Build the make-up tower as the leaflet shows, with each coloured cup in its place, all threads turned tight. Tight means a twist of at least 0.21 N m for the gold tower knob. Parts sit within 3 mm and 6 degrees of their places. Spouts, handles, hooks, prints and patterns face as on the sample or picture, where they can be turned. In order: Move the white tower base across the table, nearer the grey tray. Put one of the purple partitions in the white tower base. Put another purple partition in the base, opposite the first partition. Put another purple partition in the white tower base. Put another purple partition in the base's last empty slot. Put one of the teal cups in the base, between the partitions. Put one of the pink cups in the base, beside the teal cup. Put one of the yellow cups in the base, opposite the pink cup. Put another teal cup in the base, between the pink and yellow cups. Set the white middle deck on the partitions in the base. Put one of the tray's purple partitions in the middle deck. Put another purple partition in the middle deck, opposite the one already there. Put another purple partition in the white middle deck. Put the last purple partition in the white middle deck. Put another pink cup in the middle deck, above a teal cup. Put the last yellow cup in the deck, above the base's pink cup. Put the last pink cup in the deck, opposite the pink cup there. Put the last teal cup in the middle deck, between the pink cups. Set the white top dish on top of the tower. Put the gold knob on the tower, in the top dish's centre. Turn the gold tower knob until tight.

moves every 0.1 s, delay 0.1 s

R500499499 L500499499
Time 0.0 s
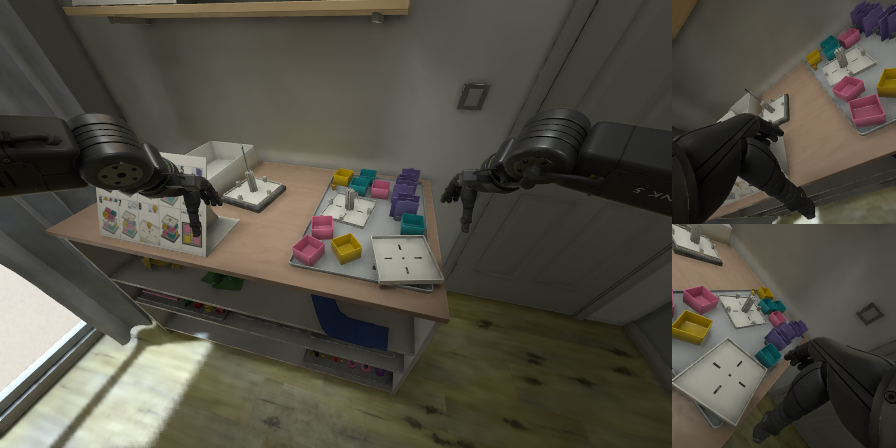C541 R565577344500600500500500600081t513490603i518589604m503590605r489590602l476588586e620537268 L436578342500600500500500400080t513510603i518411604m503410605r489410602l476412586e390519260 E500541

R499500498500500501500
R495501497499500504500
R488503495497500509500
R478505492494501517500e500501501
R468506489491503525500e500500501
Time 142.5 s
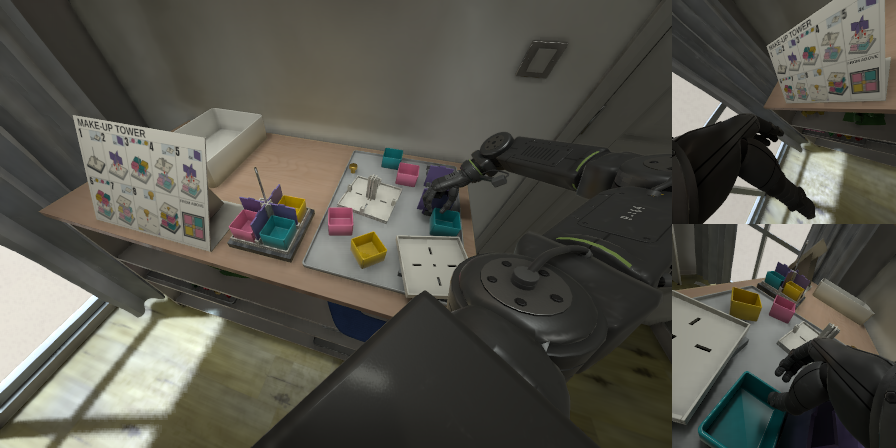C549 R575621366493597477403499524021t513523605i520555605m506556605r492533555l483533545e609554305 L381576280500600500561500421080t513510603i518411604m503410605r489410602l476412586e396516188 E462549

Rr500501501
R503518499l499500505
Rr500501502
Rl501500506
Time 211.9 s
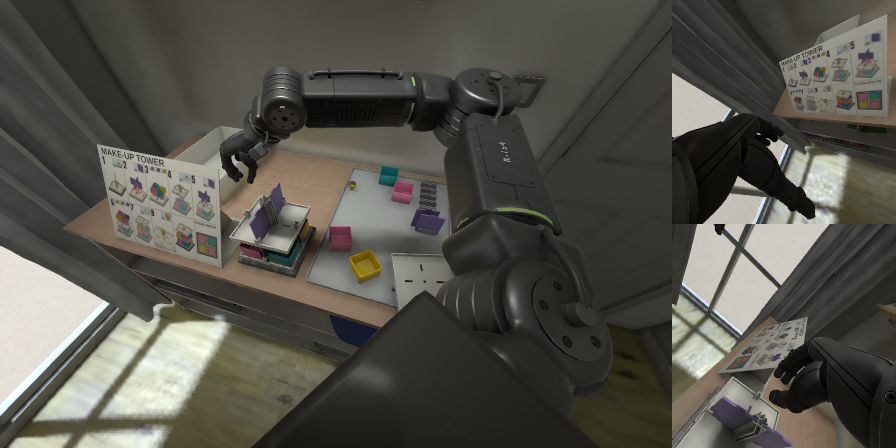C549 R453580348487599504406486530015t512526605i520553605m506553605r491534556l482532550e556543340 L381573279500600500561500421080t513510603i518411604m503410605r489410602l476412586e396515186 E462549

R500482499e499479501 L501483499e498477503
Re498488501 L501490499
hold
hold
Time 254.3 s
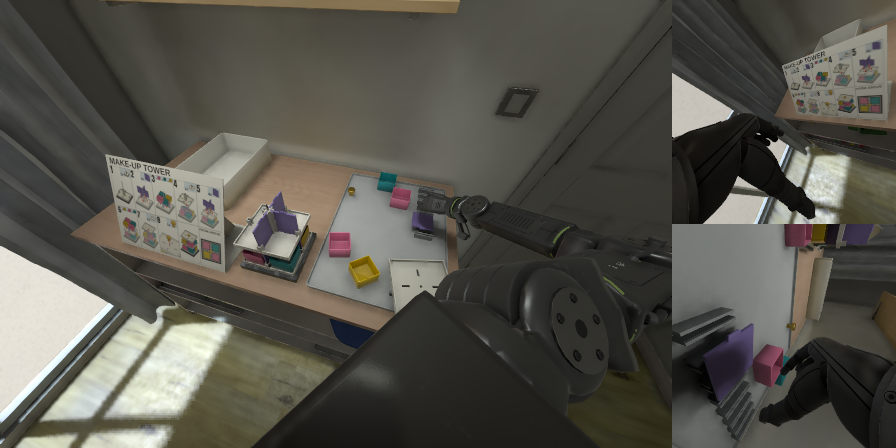C549 R584643391524562575404504527032t513505606i513562605m505537556r491535549l482534544e611578289 L381575280500600500561500421080t513510603i518411604m503410605r489410602l476412586e395515187 E462549

Rt500498499
Ri500495500
Rt500503500i500495500
Rt500504500i500495500
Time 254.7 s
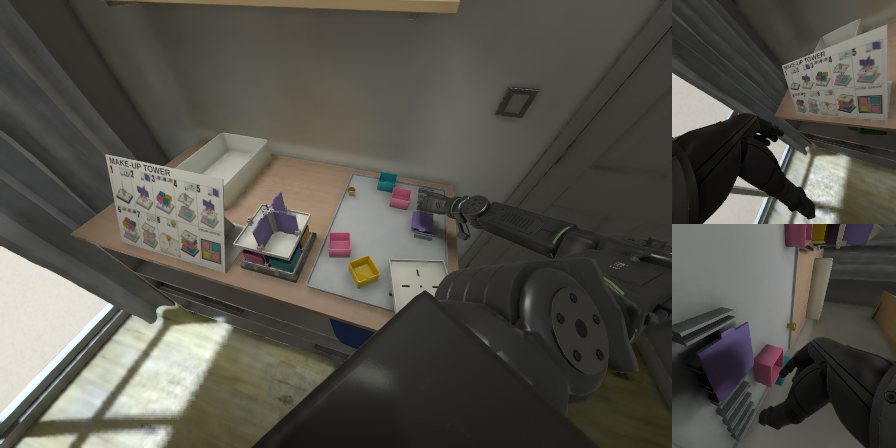C549 R584643391524562575404504527031t513503605i513557605m505537562r491534555l482533550e611578289 L381575280500600500561500421080t513510603i518411604m503410605r489410602l476412586e395515187 E462549

Rt500504500i500495500
Rt500504500i500495500
Rt500505500i500495500
Rt500505500i500495500
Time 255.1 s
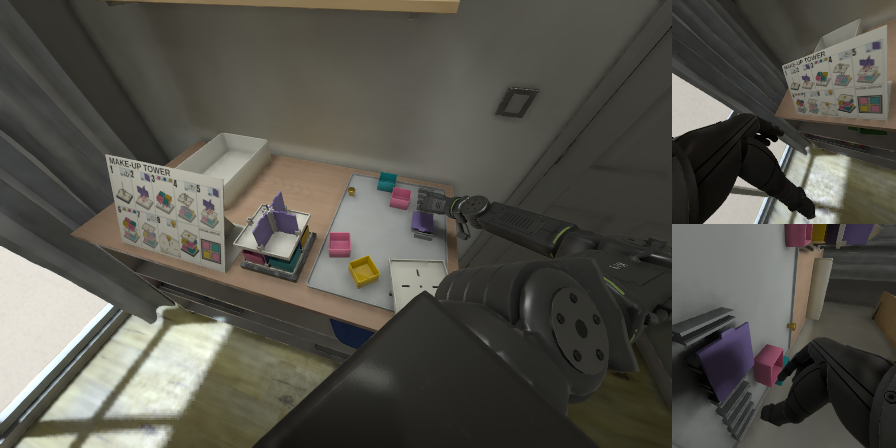C549 R584643391524562575404504527024t513508605i513551606m505537563r491534555l482533550e611578289 L381575280500600500561500421080t513510603i518411604m503410605r489410602l476412586e395515187 E462549

Rt500505500i501495500
Rt500506500i501495500
Rt500506500i501494500
Rt500507500
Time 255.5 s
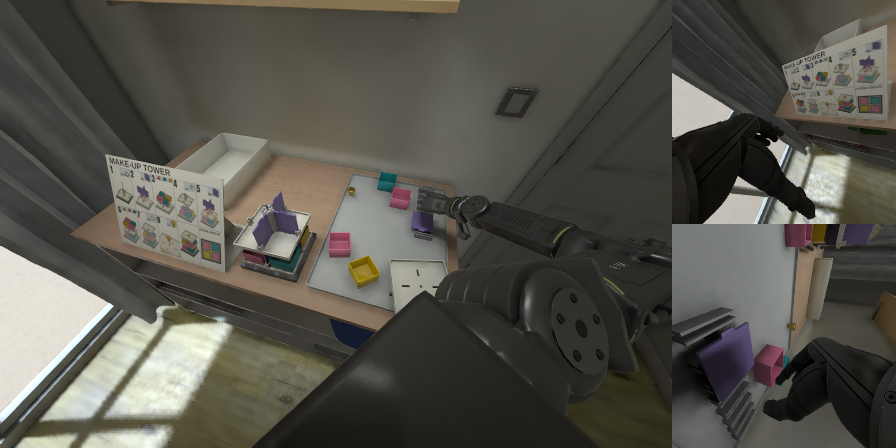C549 R584643391524562575404504527014t513514605i514546606m505537563r491534555l482533550e611578289 L381575280500600500561500421080t513510603i518411604m503410605r489410602l476412586e395515187 E462549

Rt500507499i500496499
Rt500507500
Rt500506500
Rt500505500
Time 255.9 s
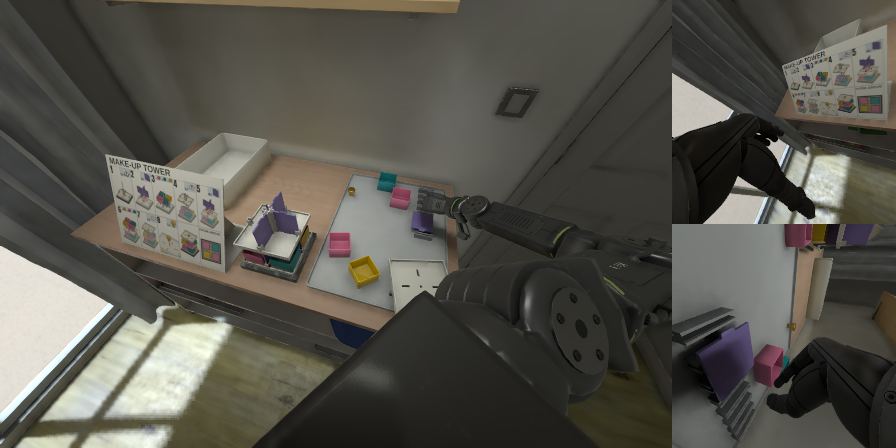C549 R584643391524562575404504527005t513522605i514542605m505537563r491534555l482533550e611578289 L381575280500600500561500421080t513510603i518411604m503410605r489410602l476412586e395515187 E462549

Rt500506500
Rt500506500
Rt500506500
R496500499499500501500t500506500
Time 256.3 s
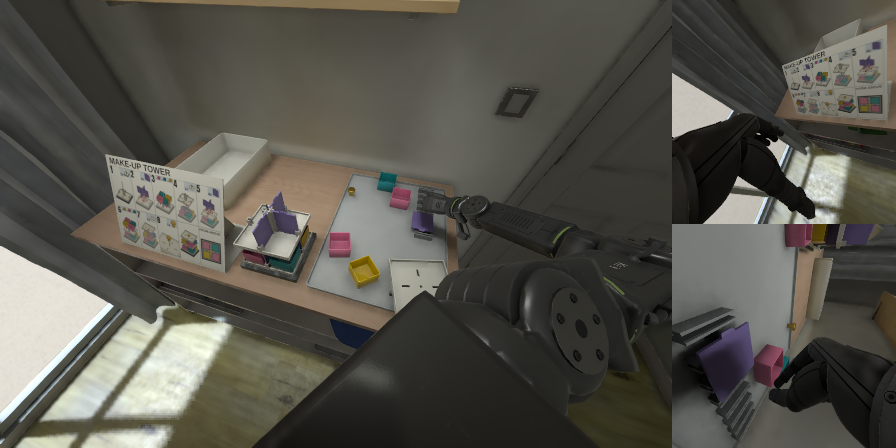C549 R584643391524562575404504527000t513529605i514542605m505537563r491534555l482533550e611578289 L381575280500600500561500421080t513510603i518411604m503410605r489410602l476412586e395515187 E462549

R488501500498499503500t500506500
R477503500496498507500t499506500
R464505500493498510500t500504499i500501500e493507514
R452506500490497513500t500506497i501495498m500500499r500500499l501500499e491507518
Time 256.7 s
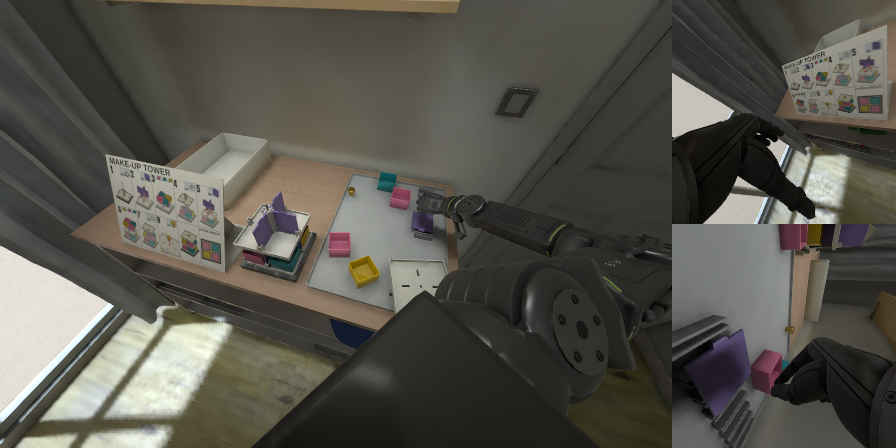C549 R577644391519566573403500526000t513533605i514543605m505537563r491534555l482533550e610579292 L381575280500600500561500421080t513510603i518411604m503410605r489410602l476412586e395515187 E462549

R442505500487497515500t500505498i501494498m500500497r500500498l501500498e488506524
R434503498484496516500r500500497e486503528
R430500496482497516500m500500497l501500498e484501531
R429496495479498515500m500500497r500501498e482498534
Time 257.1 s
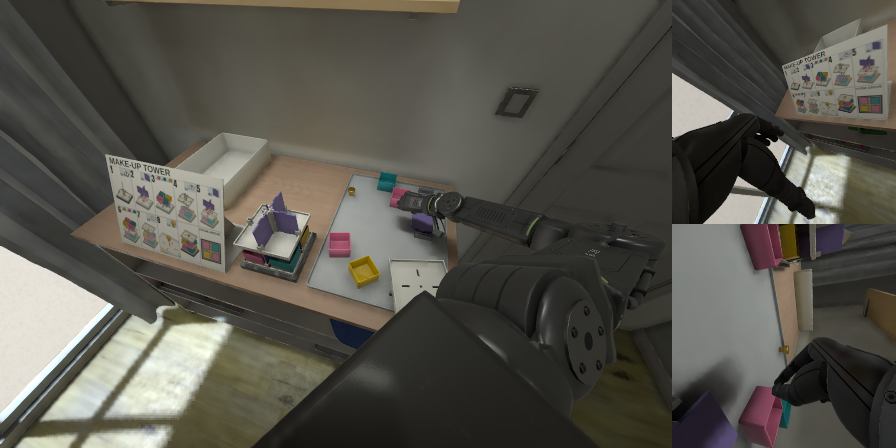C549 R557646391505579562404487524000t512533605i514542605m505537560r491534553l482533548e606580300 L381575279500600500561500421080t513510603i518411604m503410605r489410602l476412586e395515187 E462549

R433492494477499514500l500501498e482492534
R441487493476502511500e482486534
R452484493476505507500r500500499e483480532
R465481495478508503500i501496499r500500499e485476528
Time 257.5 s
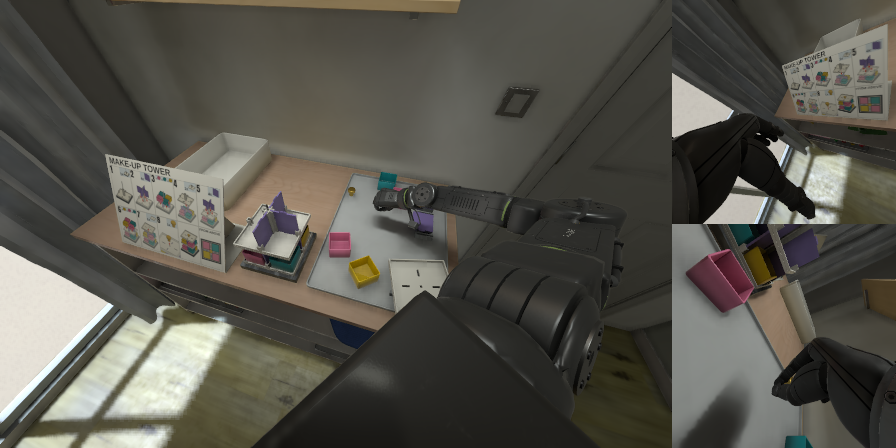C549 R536644388494592539406482529000t512533605i514542605m505537557r491534551l482534546e600576311 L381575279500600500561500421080t513510603i518411604m503410605r489410602l476412586e395515186 E462549

R479478498480511500500e487473524
R493477501483514497500e490471519
R506476503486518496500e495468512
R518475505488521495500
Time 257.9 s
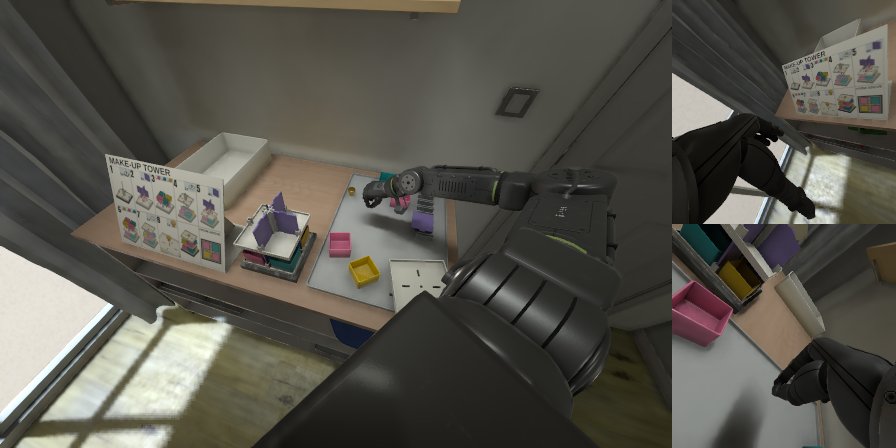C549 R532638388500598521411491545000t512533605i515542605m505537557r491534551l482534546e597566318 L381575279500600500561500421080t513510603i518411604m503410605r489410602l476412586e395515186 E462549

R529475507490525495500
R538475507492528495500e507473494 Le500499501
R545476506494531496500e510475490
R551477506496533498500e513479485
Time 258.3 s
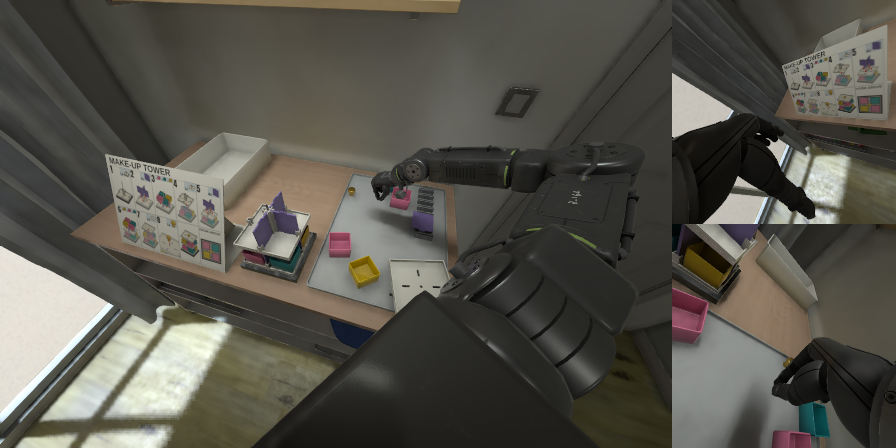C549 R542630390510599509427501569000t512533605i515542605m505537557r491534551l482534546e598556317 L381575279500600500561500421080t513510603i518411604m503410605r489410602l476412586e395515186 E462549

R555481503497535500500t501504498e516485481
R555484500498535502500e516489479
R552489497499534503500e516494478
R548493494500532504500e514498480
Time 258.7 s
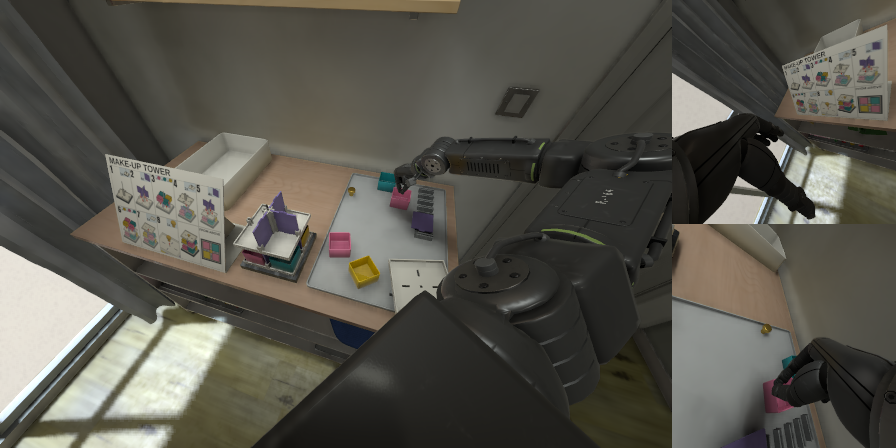C549 R560625391511599502459502591000t513533604i515542605m505537557r491534551l482534546e603552311 L381575279500600500561500421080t513510603i518411604m503410605r489410602l476412586e395515186 E462549

R543497493500530505500i500497499e514501479
R537499492500527506500e513504480
R531501491500524506500e510505484
R525503491500520505500e508506487
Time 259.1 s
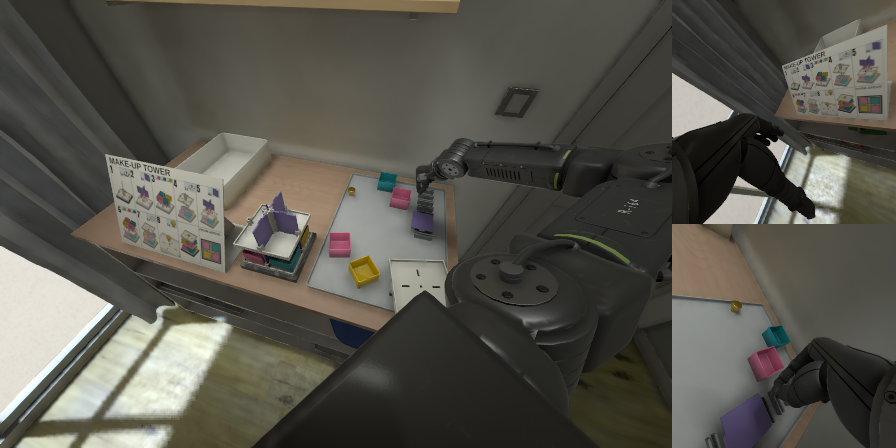C549 R573624389505600500489501599000t513533604i514542605m505537557r491534551l482534546e608552304 L381575279500600500561500421080t513510603i518411604m503410605r489410602l476412586e395515186 E462549

R519504492500516504500e507506488
R514503494501512503500t500504499i501498499e505505491
R508502496501508502500e503504495
R504500497
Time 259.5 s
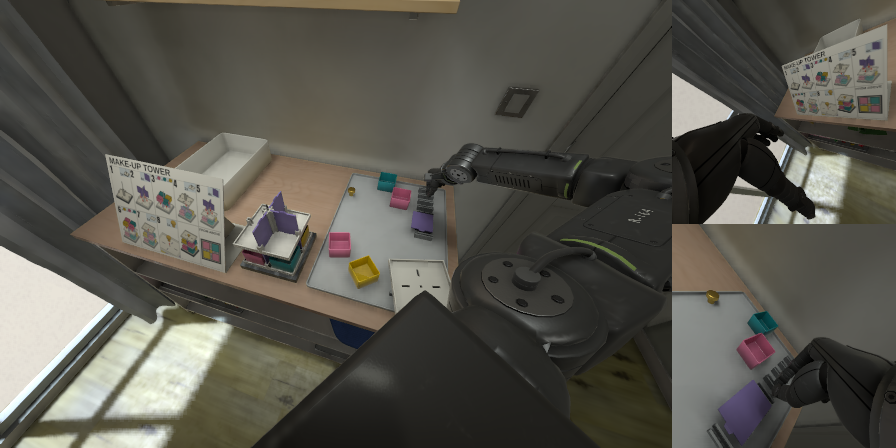C549 R578626387500600500504500600000t512532604i515541605m505537557r491534551l482534546e609554301 L381575279500600500561500421080t513510603i518411604m503410605r489410602l476412586e395515187 E462549

hold
Ri500501500m500500501r500500501
Rl500500501
hold
Rm500500501r500500501
hold
Rt500504499
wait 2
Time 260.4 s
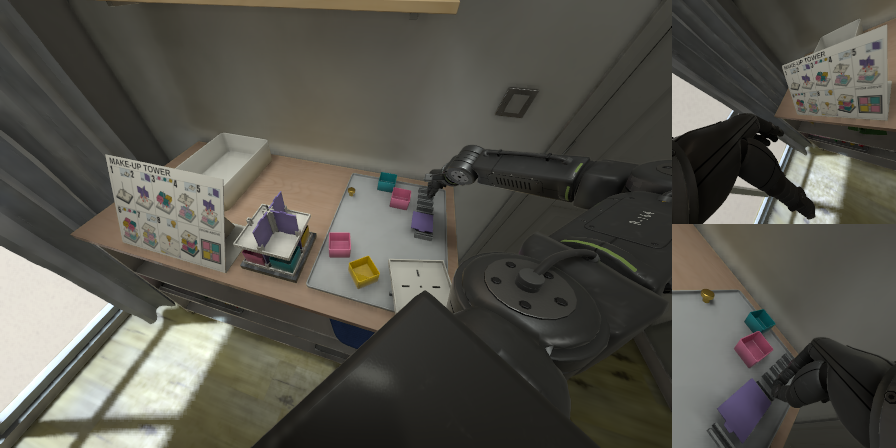C549 R578626387500600500506500600000t512532604i515541605m505537559r492534552l482534548e610554301 L381575279500600500561500421080t513510603i518411604m503410605r489410602l476412586e395515187 E462549

Rt500504498i500501500
hold
Rm500500501l501500501
Rt500505498i500500499m500499500l501500500
Rt500504499i500502500
Rt500494501i500512503m500500509
Rt500478503i500530504m499506528r500500501
Rt499466502i501541501m499536544r500500502l500500501
Rt500462498i505537498m500549537r500499502
Rt501474496m501543519r500500502
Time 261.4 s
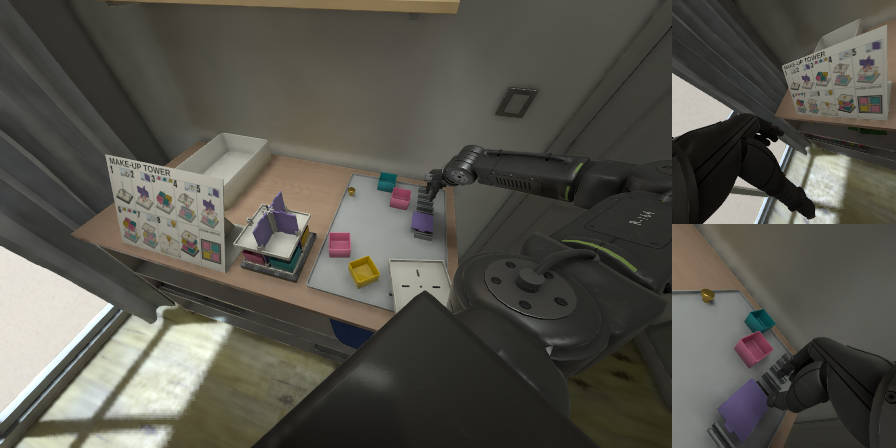C549 R578626387500600500506500600041t512508607i515573608m504551596r492534554l482534548e610554301 L381575279500600500561500421080t513510603i518411604m503410605r489410602l476412586e395515187 E462549

Ri504512497m501523503l500500501
Rm501512499r500500501l500500501
hold
Rt500501501i500499501m500501500l500499501
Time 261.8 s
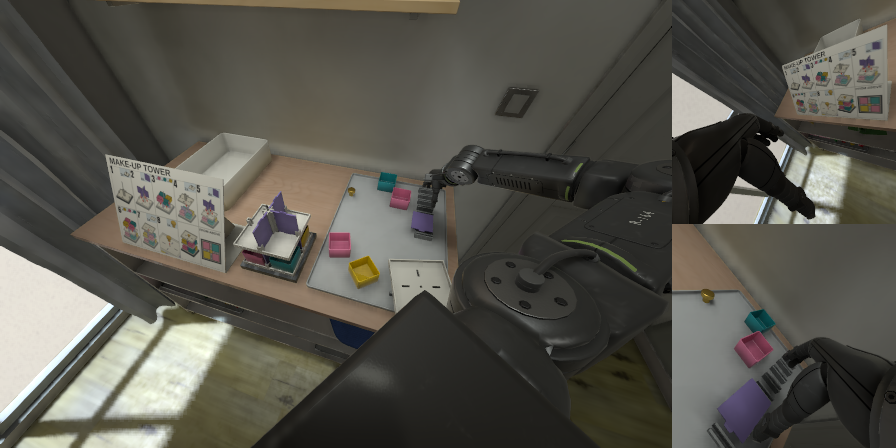C549 R578626387500600500506500600081t513489603i520589604m505587606r492534555l482533549e610554301 L381575279500600500561500421080t513510603i518411604m503410605r489410602l476412586e395515187 E462549

R499501499501501500500t500511502i500492502m500492500
R498504499502504500500t500517501i500488501m500488500
R496507500504509499500t500512501i500489500m500489500
R494510502505514498500t500507500m500488500
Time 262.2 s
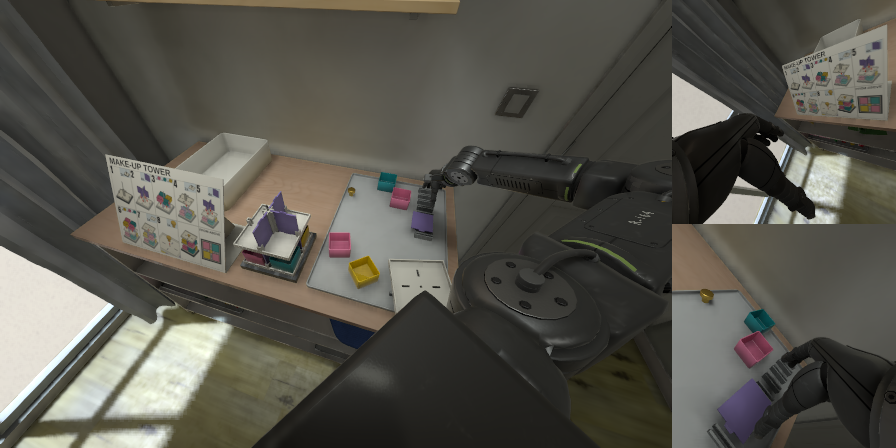C549 R578627387500600501508499600068t512499604i520579607m505580605r492534555l482533550e609555301 L381575279500600500561500421080t513510603i518411604m503410605r489410602l476412586e395515187 E462549

R492512504507518497500i500493499m500488500
R491515505508520497500t500502498i500489500m500488500
R491518504510520496500t500508499i500489500m500495500
R491521502511519495500t500511500i500495500m500496500
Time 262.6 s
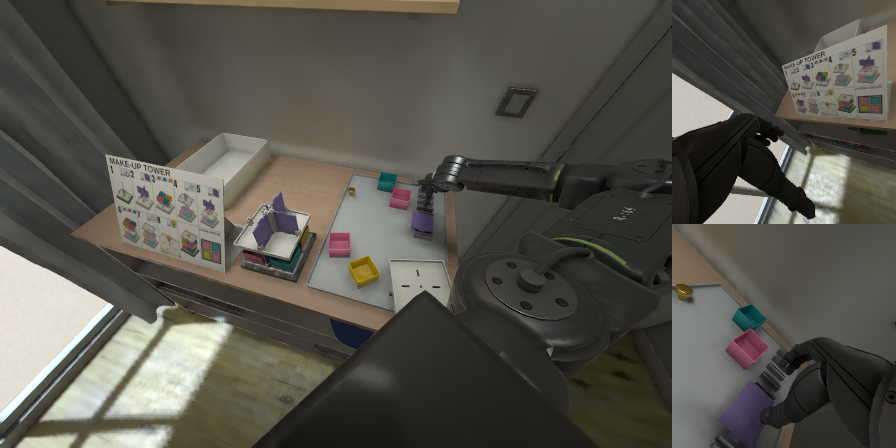C549 R576631388504600508527491596050t513505605i520569605m505566605r492534555l482533550e606557307 L381575279500600500561500421080t513510603i518411604m503410605r489410602l476412586e395515187 E462549

R491525499515514493500t500501500
R492528495518509492500t500505500i500497500m500495499r500500499l500500499
R493530491520502492500t500501500i500498500m500499500r500500501l501500500
R494530487521498493500t500503500m500499500r500501500
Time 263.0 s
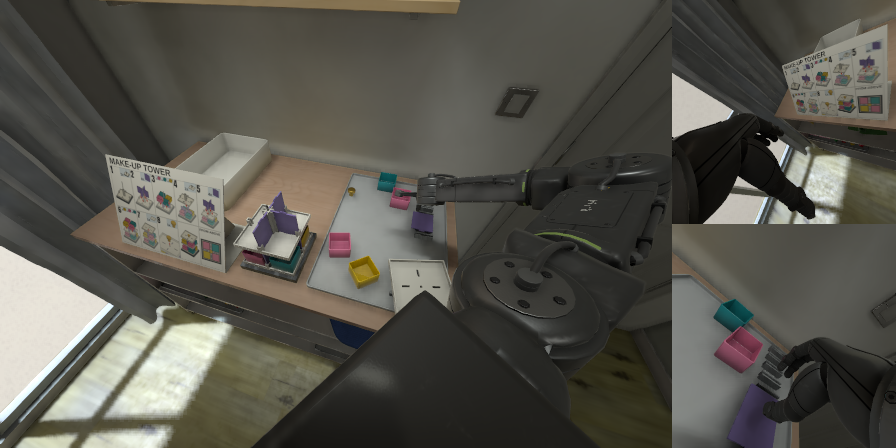C549 R574640389514596522540474588039t513511605i520564605m505562605r492534555l482533549e601560314 L381575279500600500561500421080t513510603i518411604m503410605r489410602l476412586e395515186 E462549

R495528484520496494500t500507499i500497499m500498499r500500499l500501499
R495526482518498495500t500502500i500501500m500501500r500500499l500500501
R497522482514500497500i500501500r500499500
R498517483509501498500r500500501l500500501
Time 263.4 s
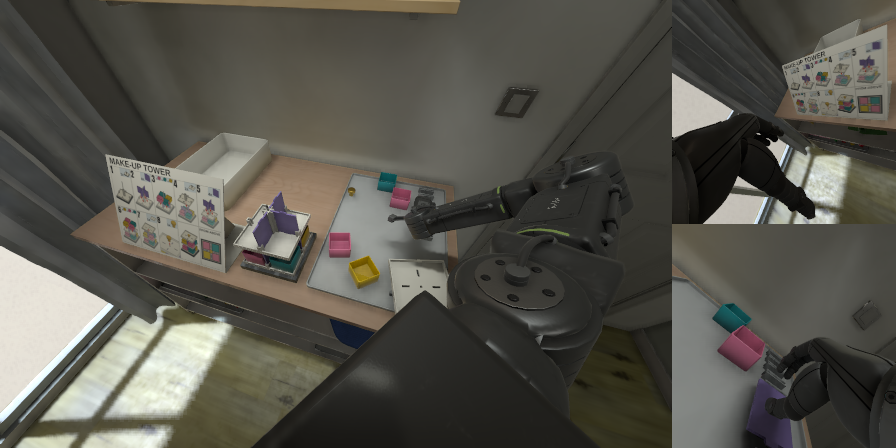C549 R572649385520588543535453581034t513516604i520563605m505562605r492534555l482533550e596565320 L381575279500600500561500421080t513510603i518411604m503410605r489410602l476412586e395515186 E462549

R499511487505501499500
hold
R500502496
hold
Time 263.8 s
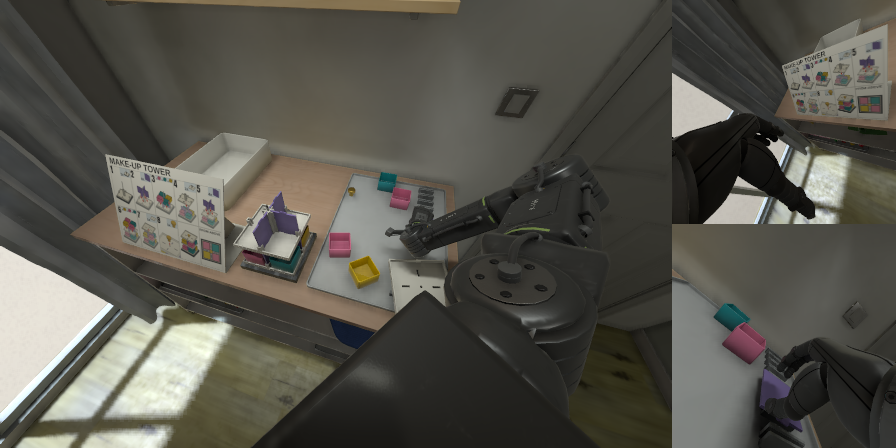C549 R572652381521585548535448577036t513515605i520564605m505563605r492534556l482533550e594567321 L381575279500600500561500421080t513510603i518411604m503410605r489410602l476412586e395515186 E462549

hold
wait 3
R501500500
hold
hold
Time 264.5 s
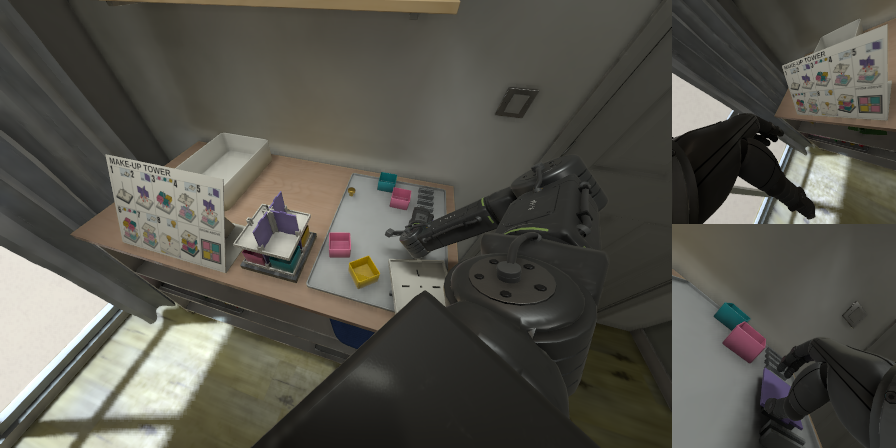C549 R572653381521585548535448578036t513515605i520564605m505563605r492534556l482533550e594567321 L381575279500600500561500421080t513510603i518411604m503410605r489410602l476412586e395515186 E462549

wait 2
R501503498
R501508498501501499500
R501512498
R501514499
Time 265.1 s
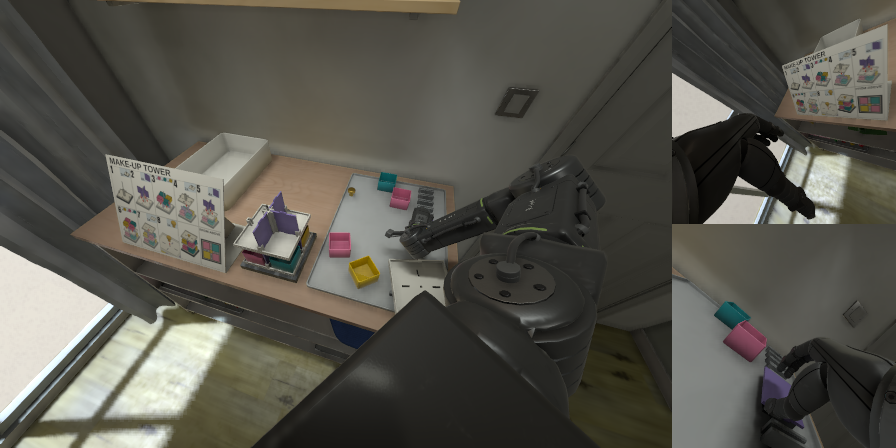C549 R572654381522585548535447577036t513515605i520564605m505563605r492534556l482533550e593569322 L381575279500600500561500421080t513510603i518411604m503410605r489410602l476412586e395515187 E462549

R501513499
R502511501
R503507503
R505504505
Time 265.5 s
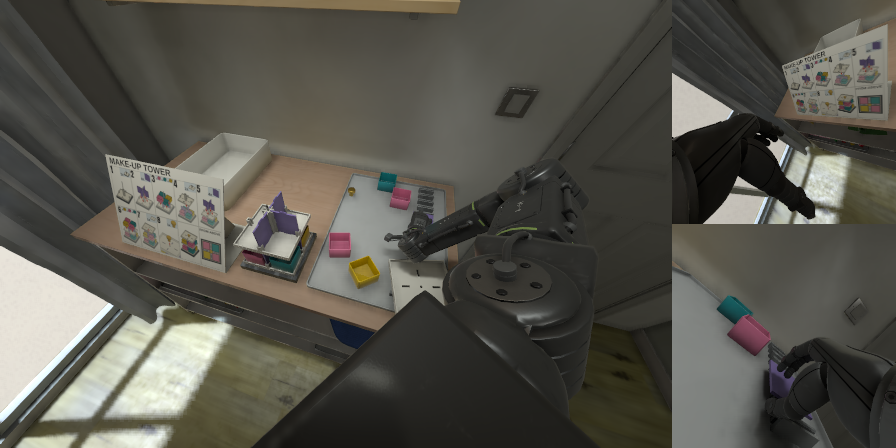C549 R573659382523585548535447577036t513515605i520564605m505563605r492534556l482533550e590571324 L381575279500600500561500421080t513510603i518411604m503410605r489410602l476412586e395515186 E462549

R506501507
R506499507
R505497506
R504494505
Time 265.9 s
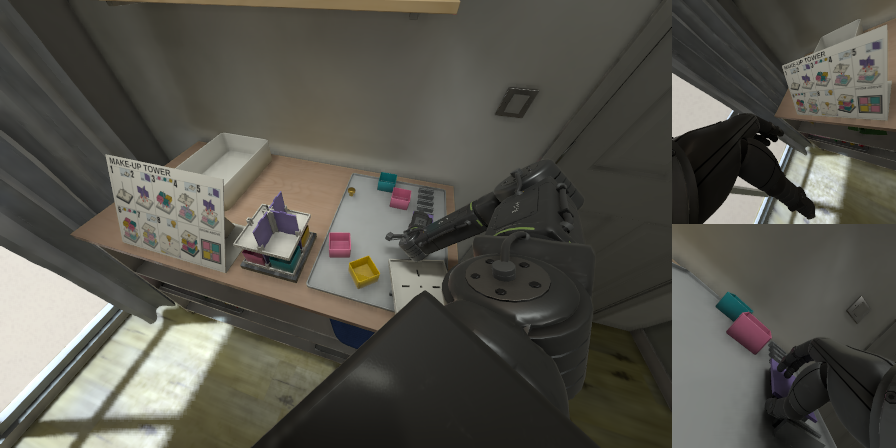C549 R574659384523585548535447577036t513515605i520564605m505563605r492534556l482533550e590571324 L381575279500600500561500421080t513510603i518411604m503410605r489410602l476412586e395515186 E462549

R503491504
R502489503
R501489502
R501489502
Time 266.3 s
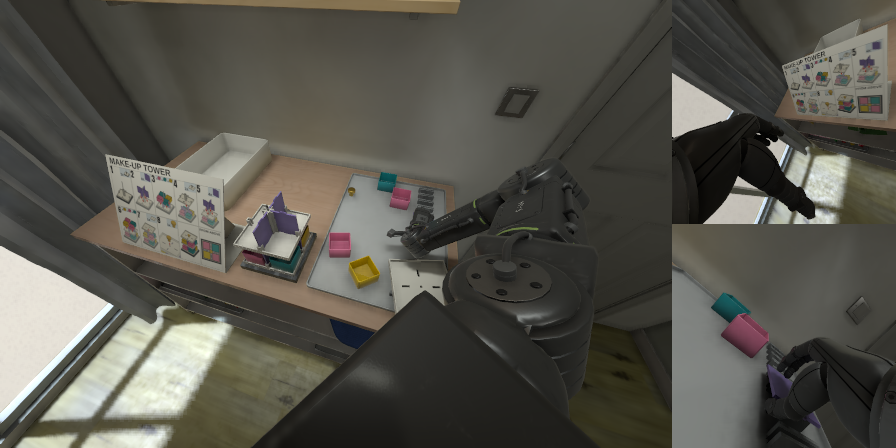C549 R575657386523585548535447577036t513515605i520564605m505563605r492534556l482533550e592570323 L381575279500600500561500421080t513510603i518411604m503410605r489410602l476412586e395515186 E462549

R501489503
R502489504
R502490504
R502490504
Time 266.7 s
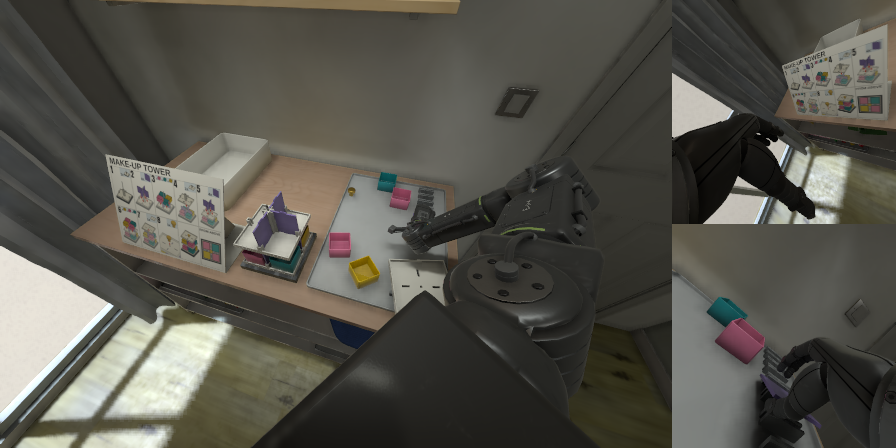C549 R576654387523585548535447577036t513515605i520564605m505563605r492534556l482533550e593568322 L381575279500600500561500421080t513510603i518411604m503410605r489410602l476412586e395515186 E462549

R502490505
R502491506
R502492506
R502493506
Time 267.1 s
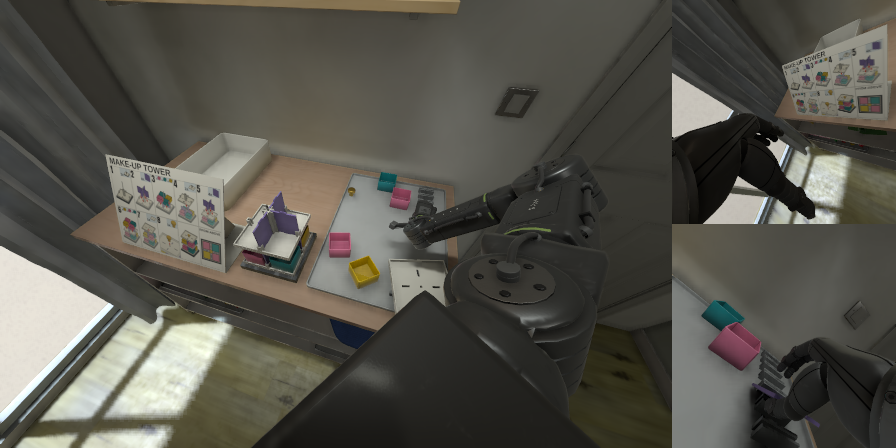C549 R576651389523585548535447577036t513515605i520564605m505563605r492534556l482533550e594567321 L381575279500600500561500421080t513510603i518411604m503410605r489410602l476412586e395515186 E462549

R502494504
hold
hold
hold
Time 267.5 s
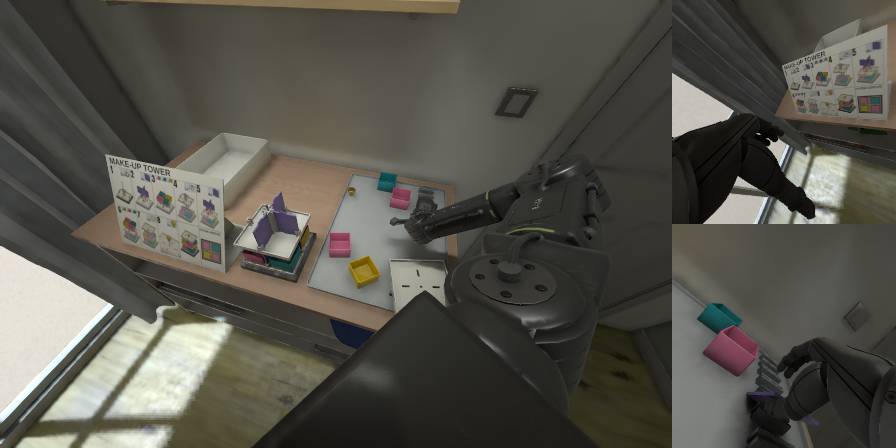C549 R577649390523585548535447577036t513515605i520564605m505563605r492534556l482533550e595566320 L381575279500600500561500421080t513510603i518411604m503410605r489410602l476412586e395515186 E462549

R500499499
hold
R500500498
R500501496
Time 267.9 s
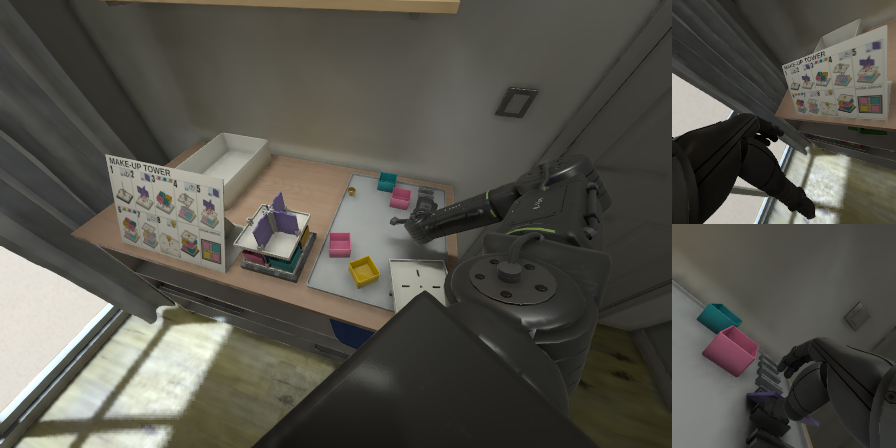C549 R577649390523585548535447577036t513515605i520564605m505563605r492534556l482533550e595566320 L381575279500600500561500421080t513510603i518411604m503410605r489410602l476412586e395515186 E462549

R501502495
R503502495501498502500
R505501496501496503500
R508500496501495505500
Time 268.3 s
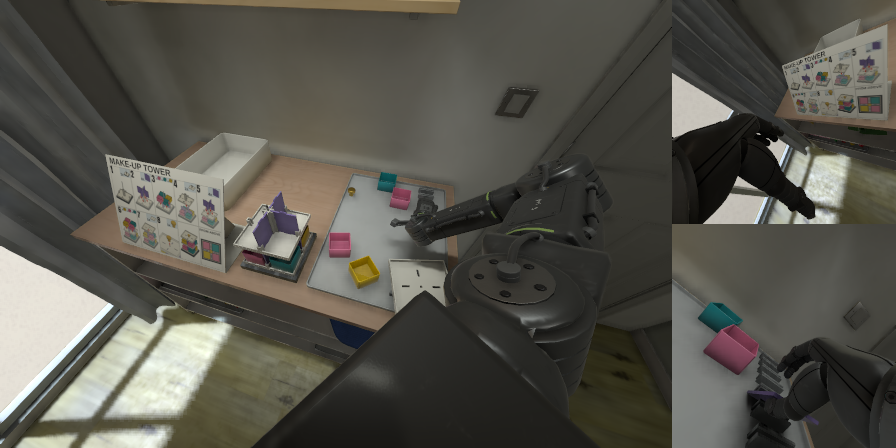C549 R578650389521585549535447577036t513515605i520564605m505563605r492534556l482533550e595566320 L381575279500600500561500421080t513510603i518411604m503410605r489410602l476412586e395515186 E462549

R509499496501494505500
R509499496500493506500
R509499497500493505500
R508499497500494505500
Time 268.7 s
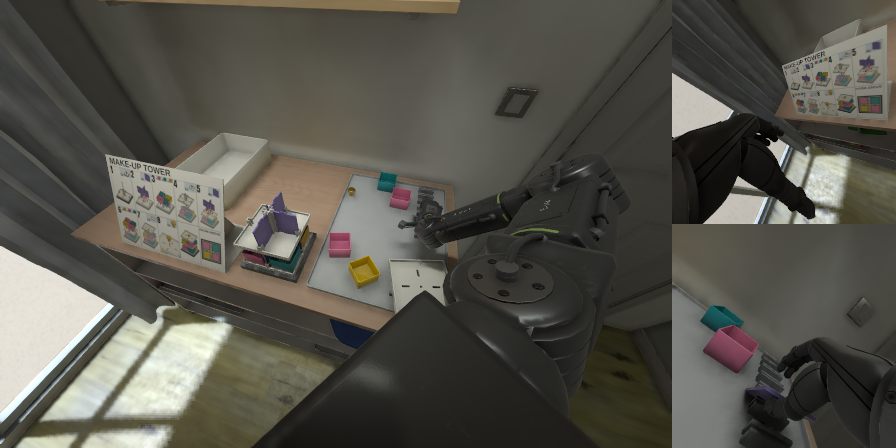C549 R580650389512585551532448579036t513515605i520564605m505563605r492534556l482533550e598564317 L381575279500600500561500421080t513510603i518411604m503410605r489410602l476412586e395515186 E462549

R507498499500495504500
R505496501
R504494503
R503493504
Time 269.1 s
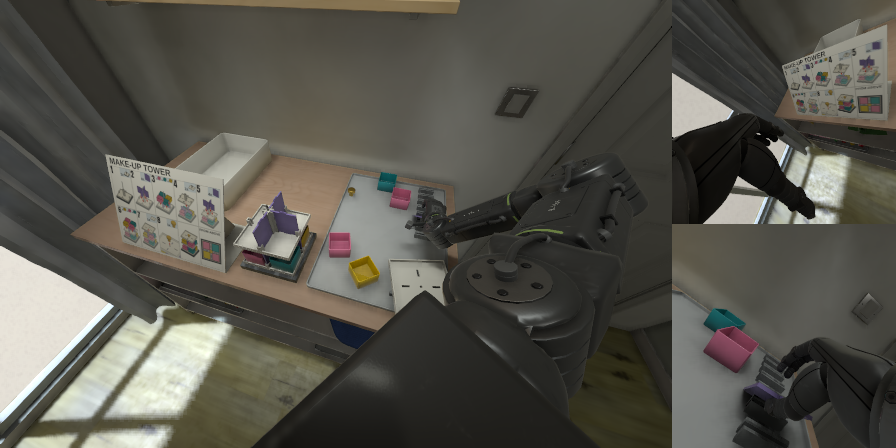C549 R582650389507586551531450581036t513515605i520564605m505563605r492534556l482533550e600563315 L381575279500600500561500421080t513510603i518411604m503410605r489410602l476412586e395515187 E462549

R502493504
R502493504
R502494503
hold
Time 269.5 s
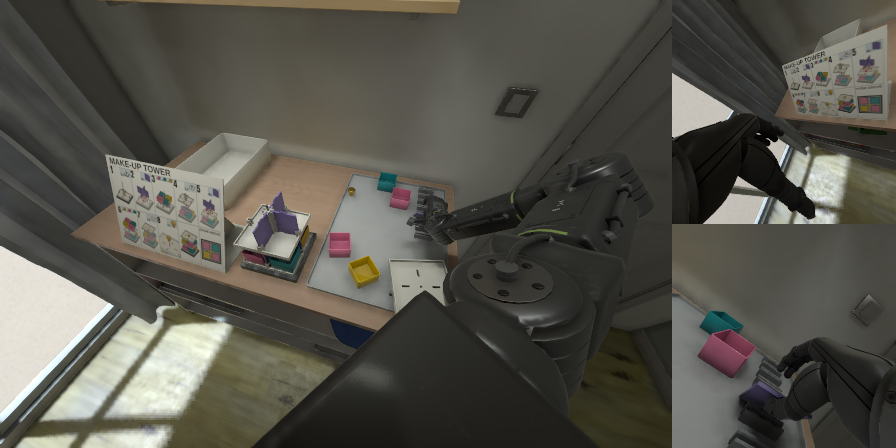C549 R582648391507586551531450581036t513515605i520564605m505563605r492534556l482533550e601562315 L381575279500600500561500421080t513510603i518411604m503410605r489410602l476412586e395515186 E462549

hold
hold
Rt500503500i500497500m500497500
Rt500506500i500495500m500495500
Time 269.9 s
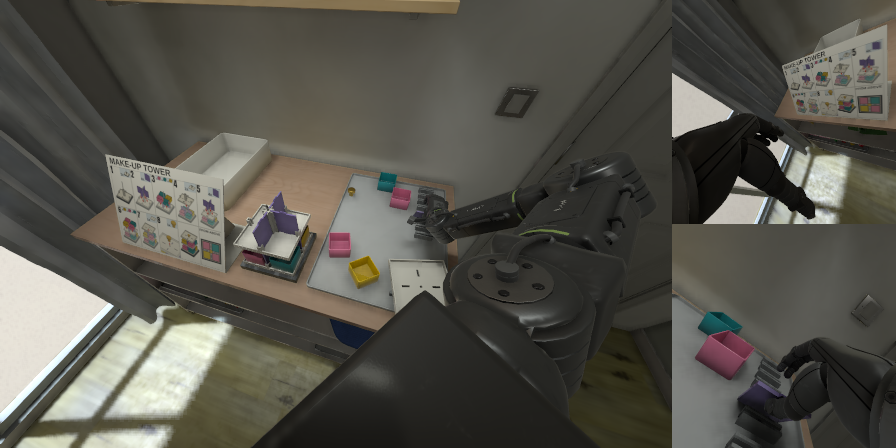C549 R583647391507586551531450581036t513515605i520563605m505563605r492534556l482533550e601562315 L381575279500600500561500421080t513510603i518411604m503410605r489410602l476412586e395515186 E462549

hold
Rt500505500i500495500m500495500
Rt500504500i500495500m500495500
Rt500504500i500495500m500495500
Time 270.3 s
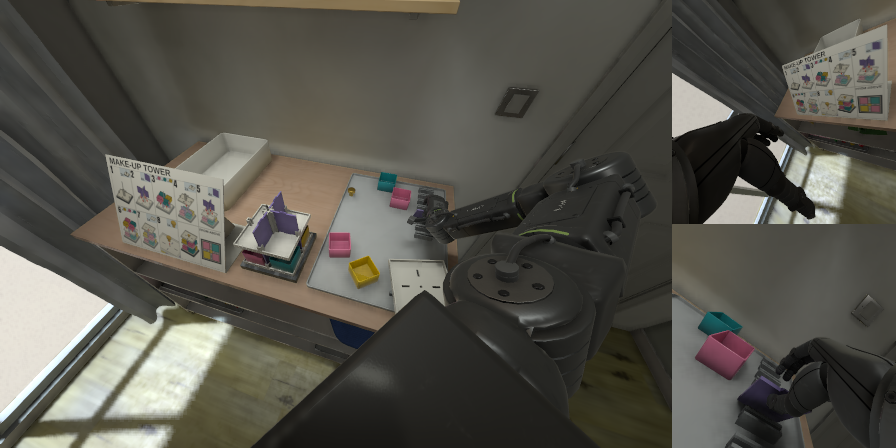C549 R583647391507586551531450581023t513521605i520557605m505557605r492534556l482533550e601562315 L381575279500600500561500421080t513510603i518411604m503410605r489410602l476412586e395515187 E462549

Rt500505500i500495500m500495500
Rt500505500i500495500m500495500
Rt500505500i500495500m500495500
Rt500505500i500495500m500495500
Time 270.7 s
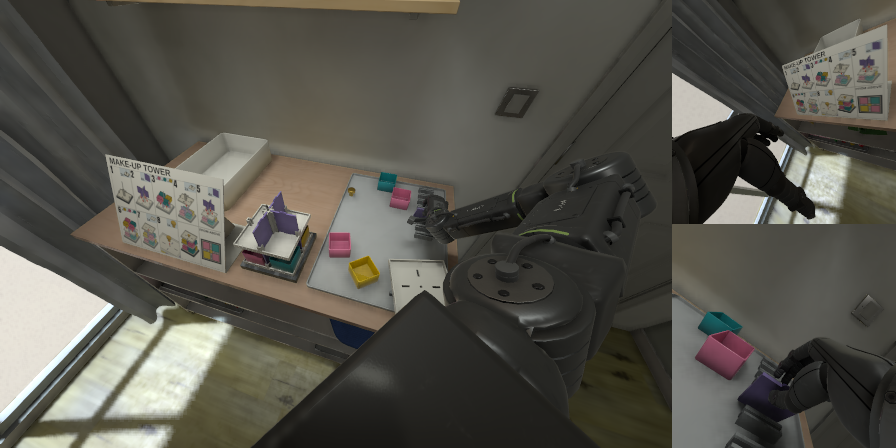C549 R583647391507586551531450581012t513526605i520551605m505551605r492534556l482533550e601562315 L381575279500600500561500421080t513510603i518411604m503410605r489410602l476412586e395515187 E462549

Rt500505500i500495500m500495500
Rt500505500i500495500m500495500
Rt500505500i500495500m500495500
Ri500495500m500495500
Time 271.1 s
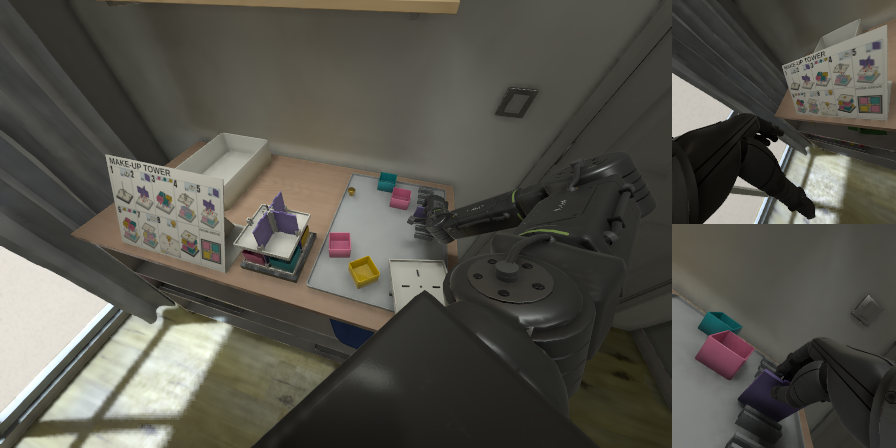C549 R583647391507586551531450581002t513531605i520546606m505546606r492534556l482533550e601562315 L381575279500600500561500421080t513510603i518411604m503410605r489410602l476412586e395515187 E462549

Rt502518492i498492496m499492495r500500499l500500499
Rt505534480i496485491m498485489r500500497l500500498
Rt508544467i494479487m498479484l501500498
Rt507541469i495479487l501500498
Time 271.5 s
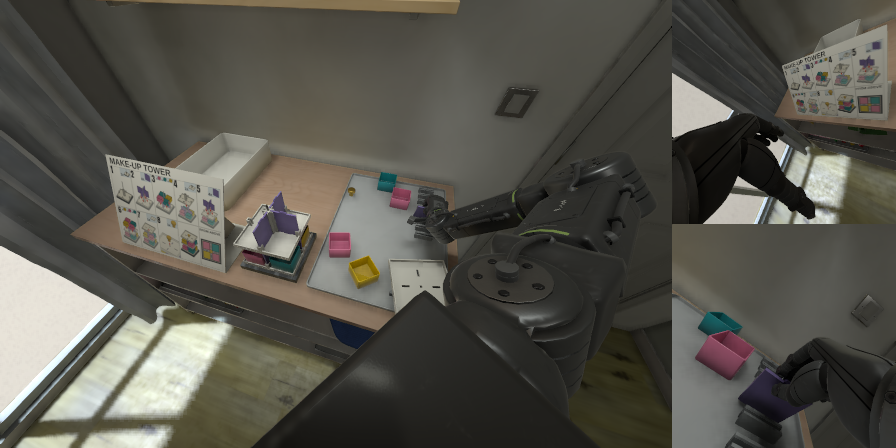C549 R583647391507586551531450581000t513535604i519545605m506545605r492534553l482533549e601562315 L381575279500600500561500421080t513510603i518411604m503410605r489410602l476412586e395515186 E462549

Rt507540470i495476486r500500498l501501498
Rt507539471m498478485r500500498
Rr500500498l500500498
hold
Rr500500498l500500498
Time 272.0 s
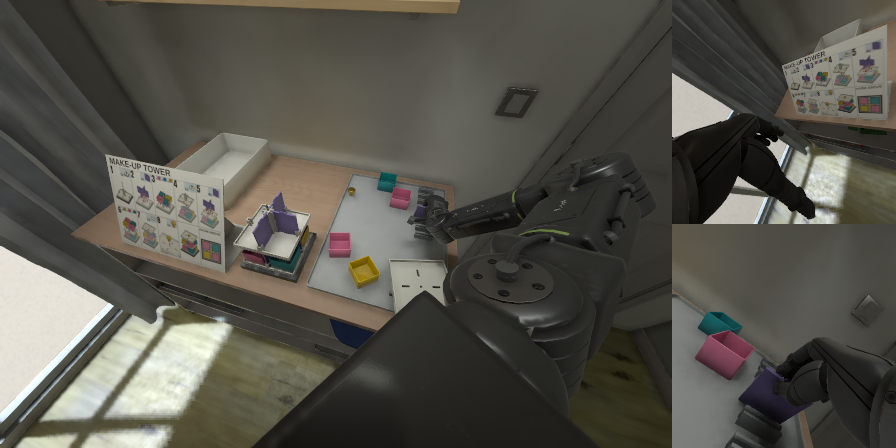C549 R583647391507586551531450581000t513535604i520545605m505545605r492534550l482533546e601562315 L381575279500600500561500421080t513510603i518411604m503410605r489410602l476412586e395515186 E462549

hold
hold
Rt506539471r500501498l500501498
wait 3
Rr499501499
hold
R499493497
R498486495
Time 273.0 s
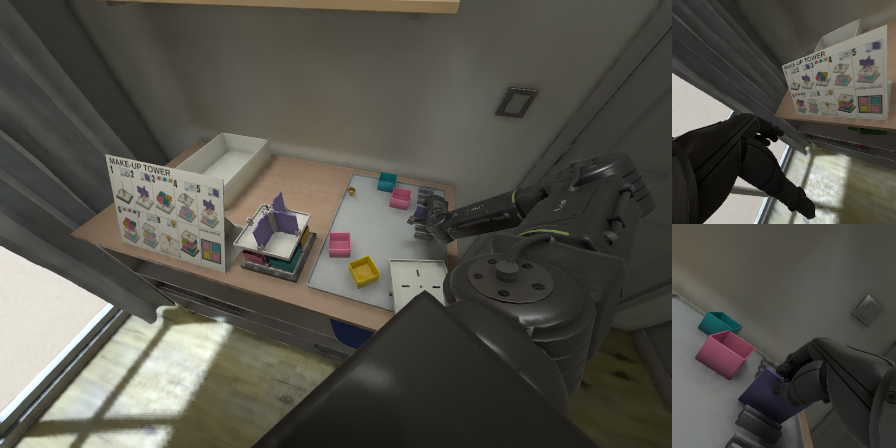C549 R583647391507586551531450581000t513535604i520545605m505545605r491535547l482535543e601562314 L381575279500600500561500421080t513510603i518411604m503410605r489410602l476412586e395515186 E462549

R498480493
R497477492
R492477493500498500500
R483477496499496501500
